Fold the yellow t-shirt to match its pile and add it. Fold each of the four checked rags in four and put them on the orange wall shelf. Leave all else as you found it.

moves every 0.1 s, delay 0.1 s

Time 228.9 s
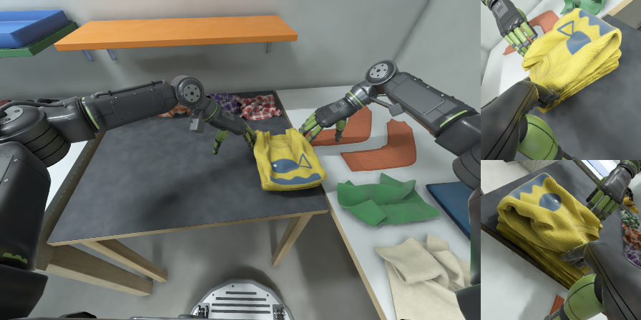C549 R566602357500600500401500484096t515488623i521604625m504607625r488607621l472604602e606554292 L497602348500600500401500484096t515512623i521394624m504394626r488393622l472396602e411551303

hold
Lm500498499
Lm500498499
R501499499 L497500499
R504499500 L495499498
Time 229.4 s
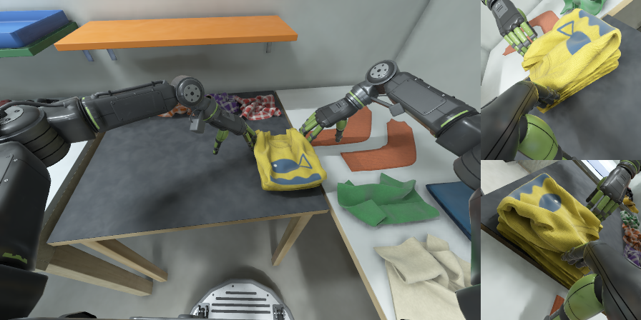C549 R567602357500600500401500484096t515488623i521604625m504606625r488607621l472604602e606554291 L496602348500600500401500484096t515512623i521394624m504392625r488393622l472396602e411551303

R507498500 L492499498i500501500
R508498500 L490498498m500501500
R510497500 L489497498
R510495499 L489494497i500499500
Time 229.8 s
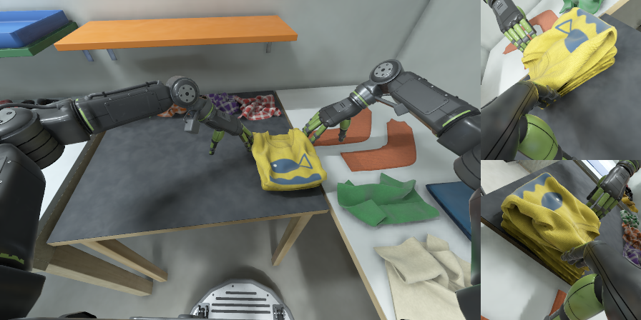C549 R570601358500600500401500484096t515488623i521604625m504606625r488607621l472604602e606554291 L493602348500600500401500484096t515512623i521395624m504393625r488393622l472396602e408551302

R510490498 L489490496
R510485497 L489485494
R508481495e503490499 L492481493
R506480493e505489497 L494479492
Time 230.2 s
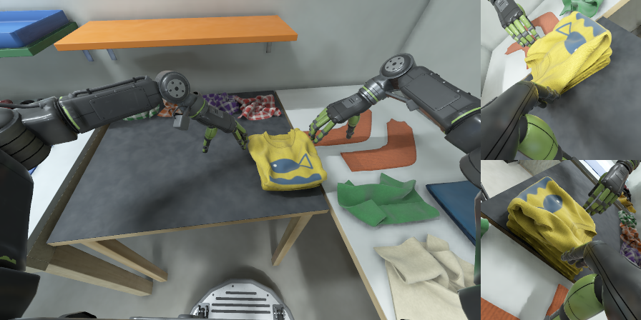C549 R575596357500600500401500485096t515488623i521604625m504606625r488607621l472604602e608552290 L489596346500600500401500484096t515512623i521394624m504393625r488393622l472396602e404549299

R503481493 L497481493
R502485494 L498485494
R500490496 L499491496
hold
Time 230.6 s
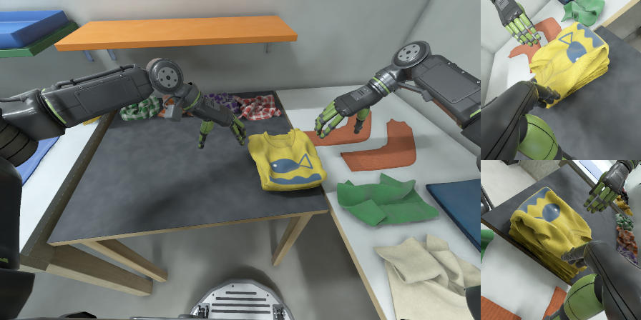C549 R576590355500600500401500485096t515488623i521604625m504607625r488607621l472604602e609549289 L488590344500600500401500484096t515512623i521394624m504393625r488393622l472396602e403546299

hold
hold
L500499499
hold
L500499499
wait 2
R499503501 L499505501e503500502
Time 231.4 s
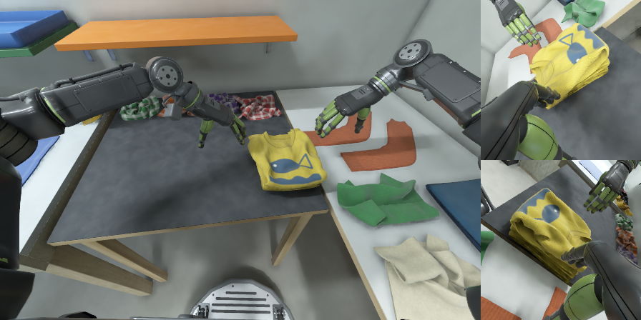C549 R576590355500600500401500485096t515488623i521604625m504607625r488607621l472604602e609549289 L488590344500600500401500484096t515512623i521394624m504393625r488393622l472396602e403546299

R499507502 L500512502e503502502
R498511504 L501517503
R498513504 L501519504
R496513503 L503518504
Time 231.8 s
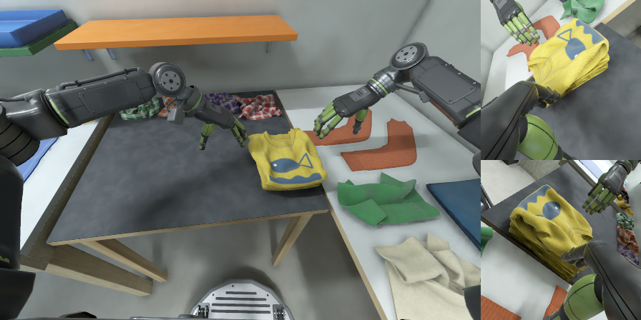C549 R575593356500600500401500484096t515488623i521604625m504607625r488607621l472604602e608551290 L488595345500600500401500484096t515512623i521394624m504393625r488393622l472396602e404548300

R495512501 L504514502
R494509500 L506509501
R492506499 L508505501
R491503499 L508502501
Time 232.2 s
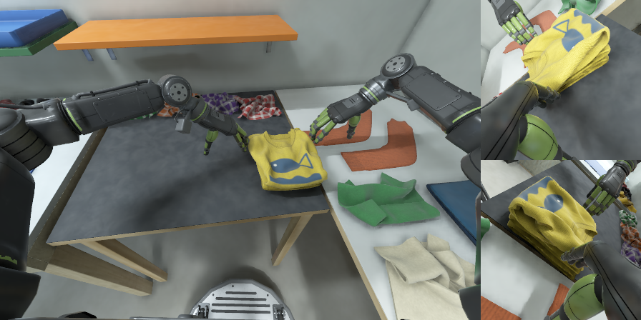C549 R573599357500600500401500484096t515488623i521604625m504607625r488607621l472604602e607553291 L491601346500600500401500484096t515512623i521394624m504393625r488393622l472396602e407550301

R491501498 L508499501
R490500498e498497503 L508498501
R489500498 L508497500
R490501498 L508498500
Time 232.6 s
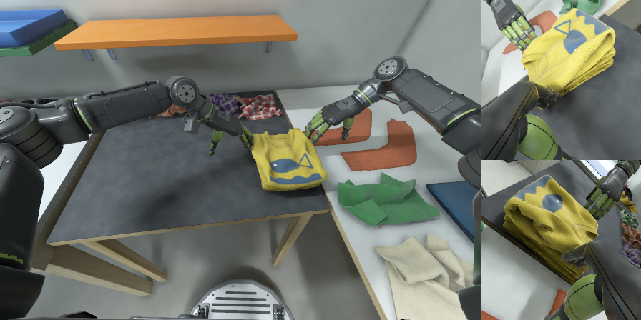C549 R570600357500600500401500484096t515488623i521604625m504607625r488607621l472604602e606553291 L495602347500600500401500484096t515512623i521394624m504393625r488393622l472396602e410550303

R490502498 L508500500
R491503498 L509501500
R491503498 L509502500
R493503498 L507503500m500499501
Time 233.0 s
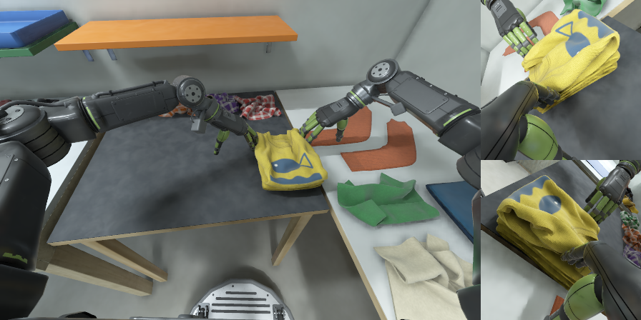C549 R566602357500600500401500484096t515488623i521604625m504606625r488607621l472604602e606554291 L499602348500600500401500484096t515512623i521394624m504395625r488393622l472396602e413551304

R494503498 L506503499
Lm500495500
Lm500493499
Ri501503499m500503500 Lm501491499r500497499
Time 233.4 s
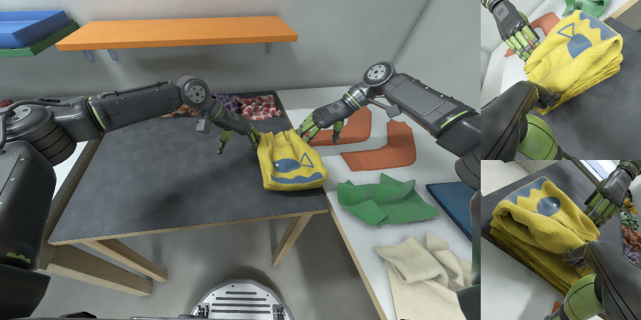C549 R564602357499600501401499485096t515488623i521604625m504604625r488607621l472604602e607554292 L500602349501600501401501484096t515512623i521396625m504399626r488395622l472396602e414551305

Rm500504500 Li501498499m501490499
Ri501503499 Li501497499m500489499r499496498
Ri500503499m500504500 Lm500488499
Rm500504500 Lm500487498
Li500497499m500487498r499496499
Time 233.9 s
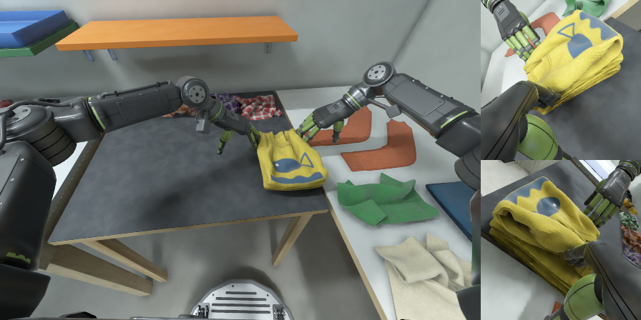C549 R564602357499600501401499485096t515488623i521607624m504606625r488607621l472604602e607554292 L500602349501600501401501484096t515512623i521394624m504396626r487393621l472396602e414551305

Ri500501500 Lr500498500
R501502499m500504501 L500502498m501490498r500501501
R503502499i500499500 L498501497i500501500
R506502500 L495501497r501502501
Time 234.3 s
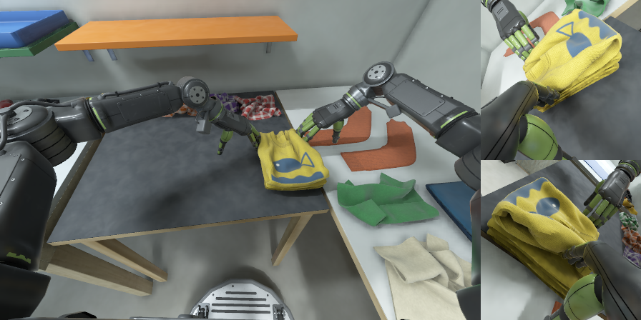C549 R564602357498600501401498485096t515488623i521607624m504608625r488607621l472604602e607554291 L500602348501600501401501484096t515512623i521393624m503393625r487391621l472396602e413551305

R509502500m500501500 L492501497
R511502500m500498500 L490501497
R512501500m500495501 L488500497m501500500
R513498500 L486497497m500506501e490496495
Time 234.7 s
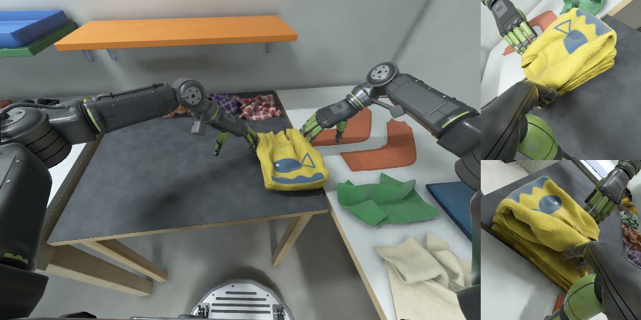C549 R568602357499600500401499484096t515488623i521606624m504611625r488607621l472604602e606555291 L496603347500600500401500484096t515512623i521394624m505386624r488393622l472396602e410552303

R514496500i500499501m499494501 L485495497m500507501
R513492499 L486491497m499506501
R510488498m500498500 L487488497i500501501
R508482496m501500499 L490482495
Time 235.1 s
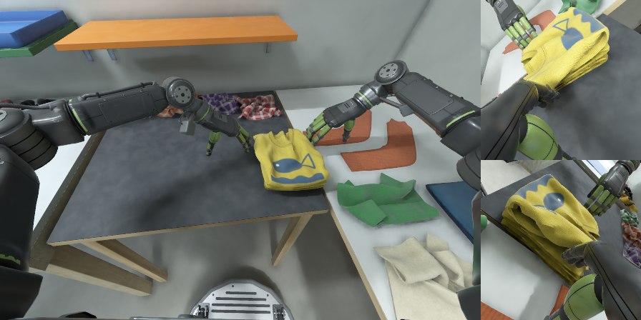C549 R574600357499600500401499484096t515488623i521605624m503605626r488607621l472604602e607553290 L490600346500600501401500484096t515512623i521394624m504393625r488393622l472396602e405550300

R505477494 L494478493i500501500
R503476494i500501500 L497477493
R501479494m500501500 L498480494i500499500
R500488496 L499488496i500499500
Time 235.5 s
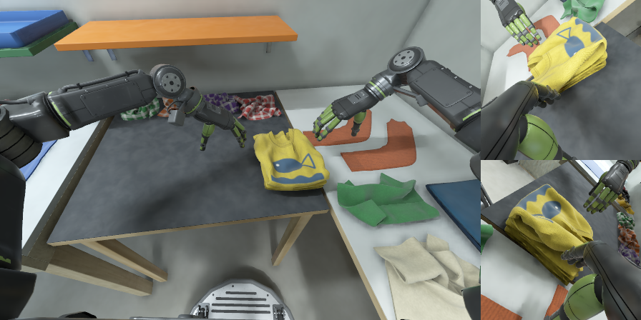C549 R576591355500600500401500485096t515488623i521605624m504606625r488607621l472604602e609550289 L488591344500600501401500484096t515512623i521394624m504393625r488393622l472396602e403546299

L499495498
R499499499
hold
L500499499
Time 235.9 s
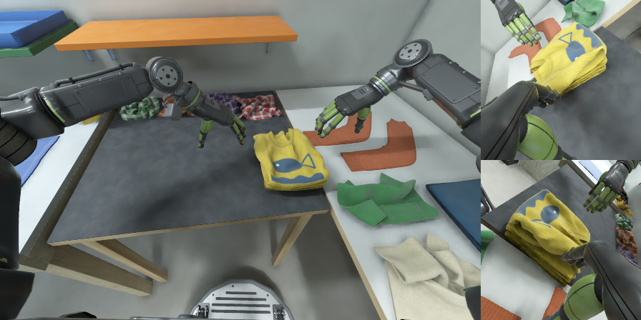C549 R576590355500600500401500485096t515488623i521605625m504607625r488607621l472604602e609550289 L488590344500600500401500484096t515512623i521394624m504393625r488393622l472396602e403546299

hold
hold
R500499498
hold
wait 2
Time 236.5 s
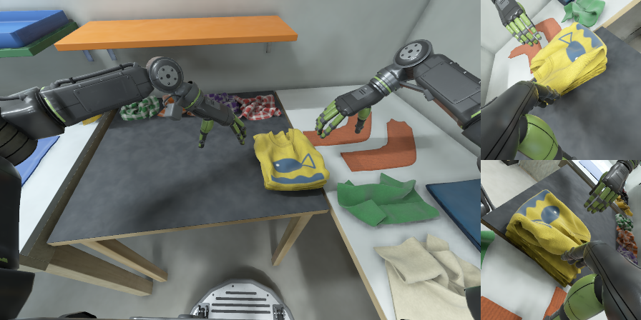C549 R576590355500600500401500485096t515488623i521605625m504607625r488607621l472604602e610550288 L488590344500600500401500484096t515512623i521394624m504393625r488393622l472396602e403546299

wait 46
R493497500e497496503 Le502500501
R486495500500501500500
R479495501500502500500
R475496501500503500500
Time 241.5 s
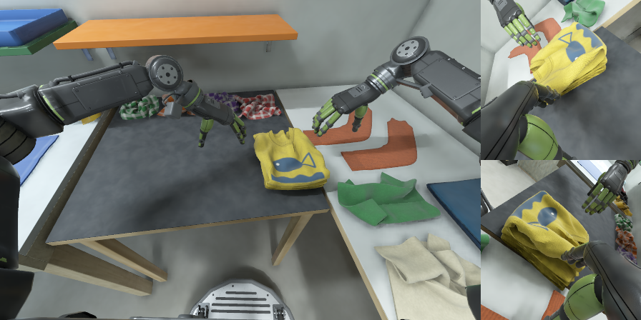C549 R570588355500600500401500486096t515488623i521605625m504607625r488607621l472604602e609548289 L488589344500600500401500484096t515512623i521394624m504393625r488393622l472396602e403545299

R473501501
R475504500
R483508500
R492510499
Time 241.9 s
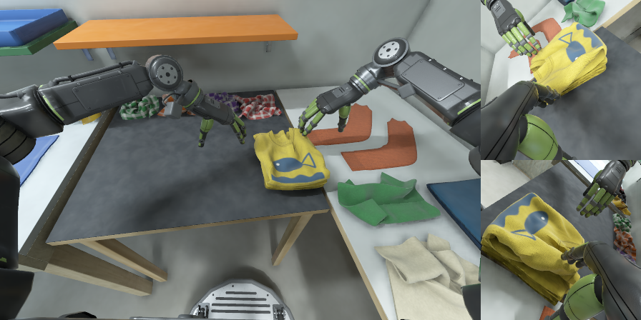C549 R561590356500600500401500488096t515488623i521605625m504607625r488607621l472604602e607549291 L488589344500600500401500484096t515512623i521394624m504393625r488393622l472396602e403545299

R498512499
R500513499
R501511499
R503509499e500501500
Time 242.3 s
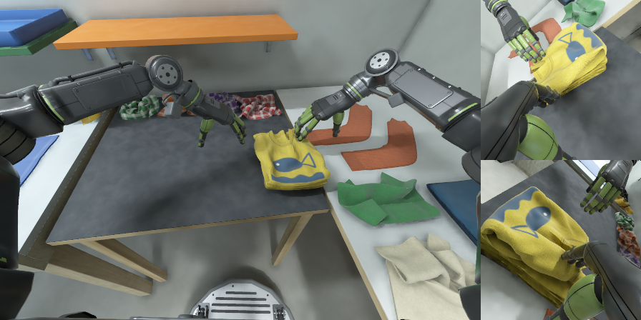C549 R561596356500600500401500488096t515488623i521605625m504607625r488607621l472604602e607552291 L488589344500600500401500484096t515512623i521394624m504393625r488393622l472396602e403545299

R505505500
R507502500
R508501500
R509499500
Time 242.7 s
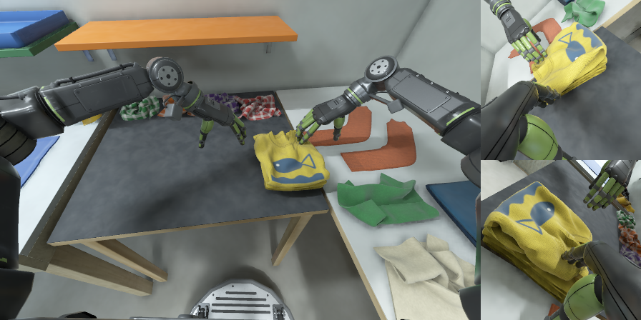C549 R564599356499600500401499488096t515488623i521605624m504607625r488607621l472604602e607553291 L488590344500600500401500484096t515512623i521394624m504393625r488393622l472396602e403545299

R509499500
R508498500
R506494499i500502499
R504489498
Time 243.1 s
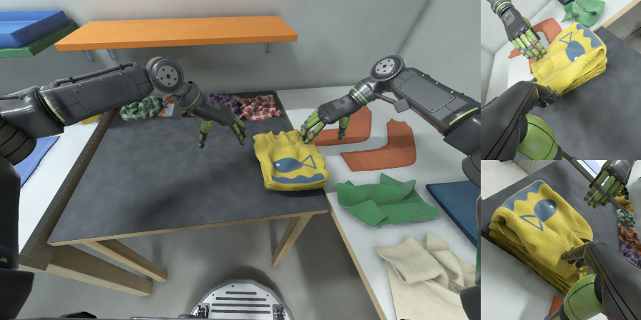C549 R567598356499600500401499488096t515488623i521605625m504607625r488607621l472604602e608552290 L488590344500600500401500484096t515512623i521394624m504393625r488393622l472396602e403545299

R505484497i500501499
R506481496
R506482496
R504484496
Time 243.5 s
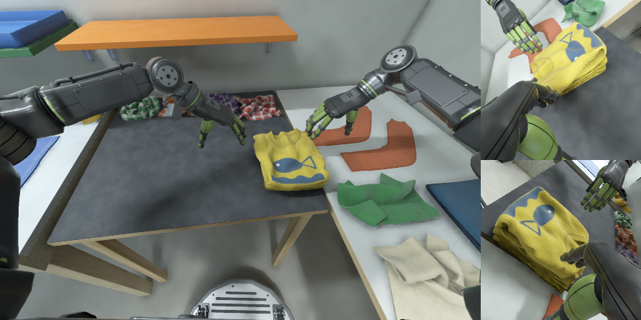C549 R570591355500600500401500488096t515488623i521602626m504607625r488607621l472604602e609550289 L488590344500600500401500484096t515512623i521394624m504393625r488393622l472396602e403545299

R502490497
hold
hold
hold
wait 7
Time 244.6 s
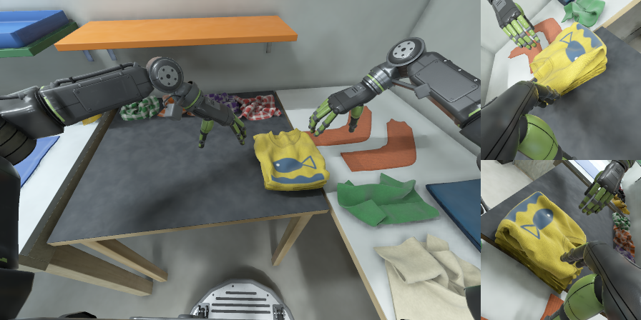C549 R571589355500600500401500488096t515488623i521601626m504607625r488607621l472604602e609549289 L488590344500600500401500484096t515512623i521394624m504393625r488393622l472396602e403545299

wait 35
R498493499500503501500t500511501i500491500m500488500r500487500l501492504 L496498498500497499500t500483501i500516501m500512500r500512500l500509505
R495487498500507502500 L492497498501493498500
R492481497500512503500t500514501i500491500m500488500r500488500l500493504 L487495497502489498500t500486500i500513500m500512500r500511500l500509504
R490480497500516503500t500512500i500492499m500488500r500487500l500494503e511492489 L484495497502486498500t500488500i500512500m500512500r500511500l501510503
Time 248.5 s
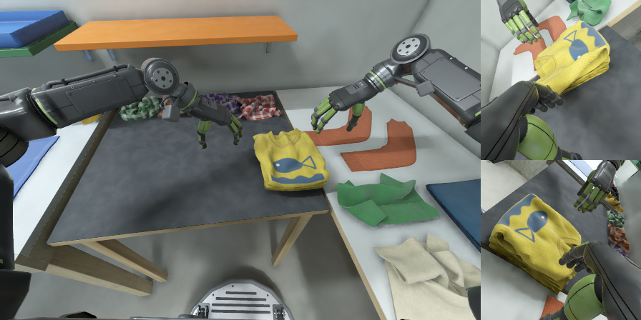C549 R568584354496600500400496501076t515501625i521592626m504593625r488593621l472596606e611548287 L484589343502600502404503472071t515495624i521411625m504407625r488406622l472406607e399545296

R490485497500517503500t500512500i500490500m500488500r500487500l500492503 L484495497502486498500t500486500i500513500m500512500r500511500l501508502
R490494497501517503500t500512500i500490500m500488500r500488500l500489502 L485495497502487497500t500487500i500512500m500512500r500511500l500515501
R490499497502517503500t500511500i500489500m500488500r500490500l500489501 L485496498502488497500t500496500i500505500m500512500r500511500
R490499495502517502500t500502500i500499500m500499500r500496500l500492500 L485496498501488498500t500498500i500504500m500505500r500510500l500505500
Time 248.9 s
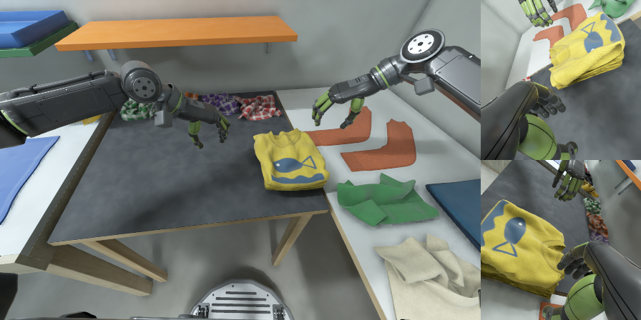C549 R565581354493600503403493523050t515514625i521580626m504579625r488579621l472584609e617547281 L479588343505600505410507457045t515482624i521424625m504421625r488419622l472421609e392543289

R490499494501517502500t500507499i500496499m500499499r500496500l500493500 L486495497501488498500t500498500i500502500m500505500r500505500l500502500
R490499493501517502500t500503500i500496500m500497500 L486495497502488498500i500503500m501500500r499503500
R490499492502517502500i500495500 L486496497502488498500i500501500m500502500
R490498491502517502500t500499500i501500500m500499500 L486496497502488498500t500495500i500503500m500502500e490494487
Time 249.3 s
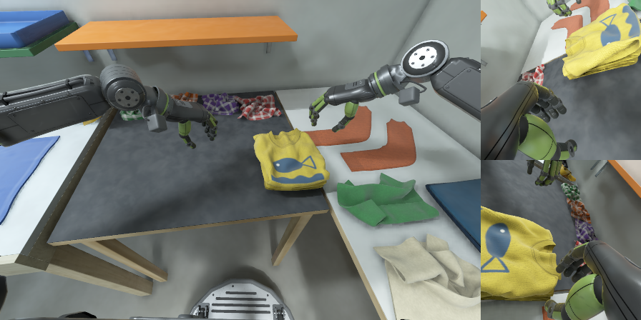C549 R560581352492599507412489547041t515519624i521575626m504576625r488575621l472577609e622547274 L473586342507599508420511441040t515481624i521426625m504424625r487425622l472423609e386543284

R491499490502517502500t500507499i500497499m500499500 L487495497502488498500t499500500i500499500m500502500e491496488
R491499489501517502500t500501500i500499500 L487495497502488498500t500501500i500499500e491498488
R490499488501517503500 L487497497501488498500e493501490
R490499488502517503500 L487496498501488498500e493500490
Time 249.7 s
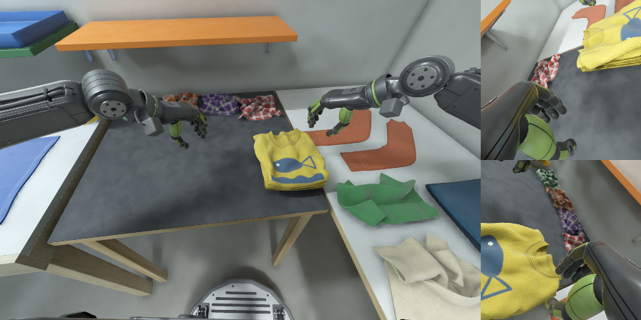C549 R556581348491599512427485567038t515521624i521574625m504575625r488575621l472577609e626546268 L468585341509599512432515428039t515480624i521426625m504426625r487425622l472423609e382542278

R490500487501517502500t500498500 L488496498502488498500
R490499486501517502500 L489496498502488498500
R491499485501517502500e502496495 L489496498502488498500
R491499486501516502500e501495497 L489496497502488498500
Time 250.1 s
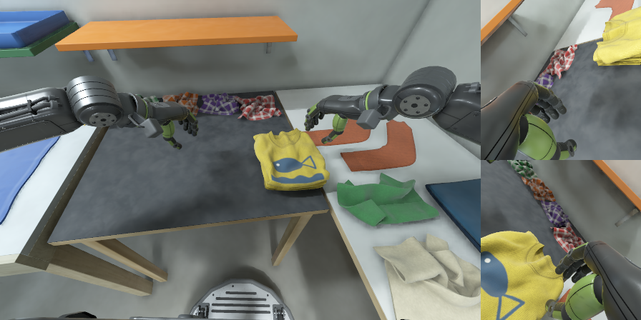C549 R552582341491598517449481584040t515519624i521574625m504575625r488575621l472577609e628545264 L462584341509598517449519416040t515481624i521426625m504426625r487425622l472423609e379542274

R492499488501514502500 L491497498501490498500
R494499491501510502500 L494498498501493499500
R497498495501505501500
L499499499500499500500
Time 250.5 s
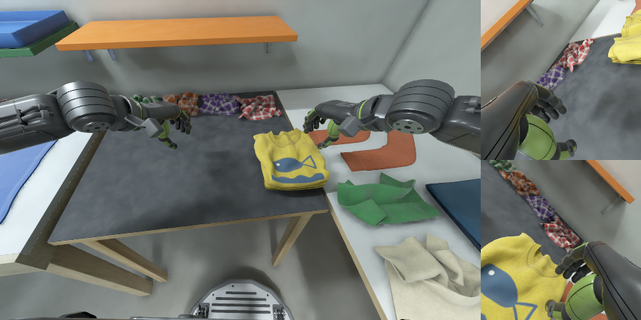C549 R550581339491598519460479589040t515519624i521574625m504575625r488575621l472577609e628544264 L460583341509598519457521412040t515481624i521426625m504426625r487425622l472423609e378543273

hold
hold
hold
B503508504
B507521510
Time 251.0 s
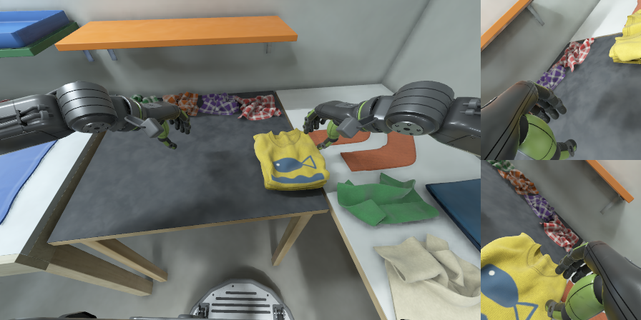C549 R550581339491598519460479589040t515519624i521574625m504575625r488575621l472577609e627544265 L460582341509598519457521412040t515481624i521426625m504426625r487425622l472423609e377543273

B511535517
B514547523
B516554527
B516556527
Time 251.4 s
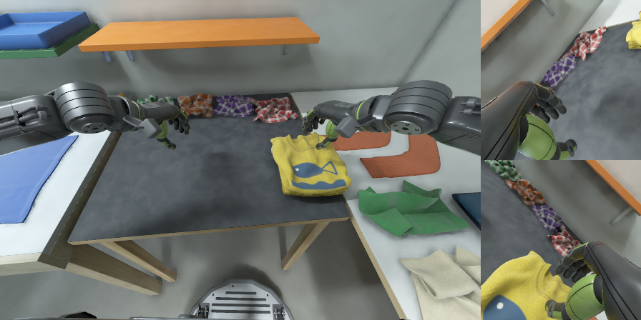C549 R549581339491598519460479589040t515519624i521574625m504575625r488575621l472577609e627544265 L459583341510598519457521412040t515481624i521426625m504426625r487425622l472423609e377543272

B515553526
B513545522
B510533517
B506519510
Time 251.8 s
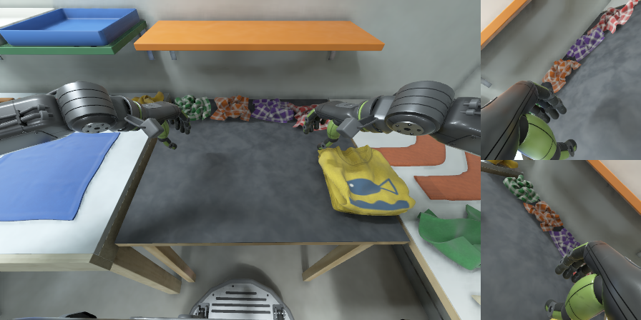C549 R551581338492598519460479589040t515519624i521574625m504575625r488575621l472577609e630544263 L461583341510598519457521412040t515481624i521426625m504426625r487425622l472423609e380542272

hold
hold
hold
hold
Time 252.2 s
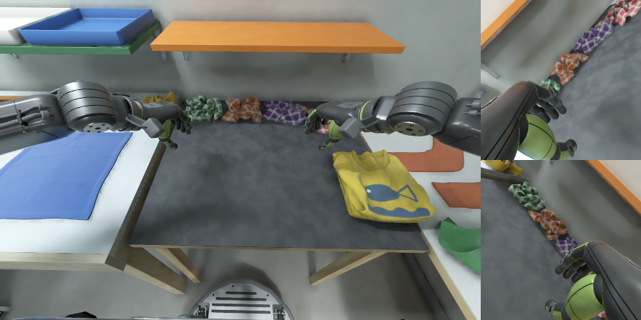C549 R550581339491598519460479589040t515519624i521574625m504575625r488575621l472577609e628544264 L461582341509598519456521412040t515481624i521426625m504426625r487425622l472423609e378542273

hold
hold
hold
hold
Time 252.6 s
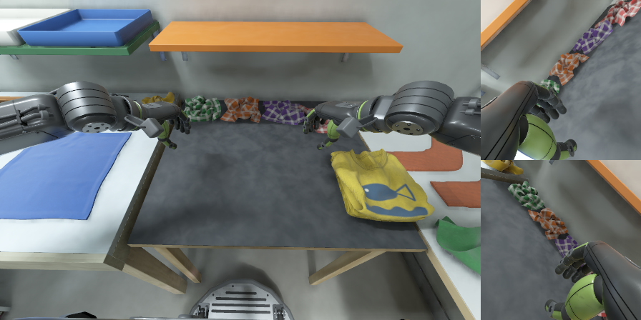C549 R550581339491598519460479589040t515519624i521574625m504575625r488575621l472577609e628544264 L460583341510598519457521412040t515481624i521426625m504426625r487425622l472423609e378543272

hold
Lt500503501i499496501m500503499
Lt500512502i498486502m500516489r501510496l501505500
Lt500519501i496479501m501527471r502528479l504523492
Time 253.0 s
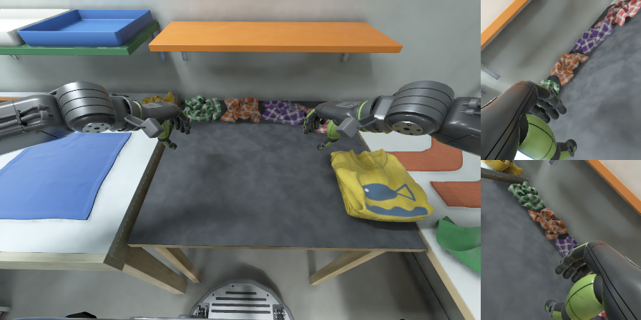C549 R550581339491598519460479589040t515519624i521574625m504575625r488575621l472577609e628544264 L460583341509598519457521412042t515483625i521423626m504428624r487425622l472423609e378543272

Lt500526498i495475497m502524461r502532459l507538472
Lt500520497m502513466r501521454l506531456
Li498490497m501502481r501508470l502514462
Lt500505499m500502492r501501488l500501481
